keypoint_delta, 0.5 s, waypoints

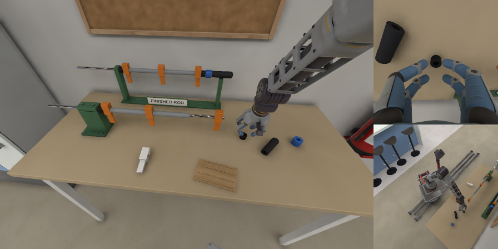R 268 493 476, 3 96 28, -99 -1 11, 29, tips 18 -23 147, 18 22 146, -18 22 146, -18 -22 147. Base. Head 30 44. Camera 561, 0 69 72, 100 0 0

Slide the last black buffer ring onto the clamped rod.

R501547514505499499496499500t500500500i500500500m500500500r500500500 B500500500
